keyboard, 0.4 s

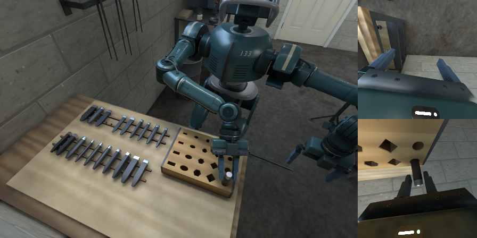R 167 552 253, -2 70 -72, 100 -1 -4, 32. L 446 550 279, 0 100 0, 85 0 -53, 110. Base. Camera 664, 1 74 67, 100 -1 0

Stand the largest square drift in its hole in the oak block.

R> r25 x2
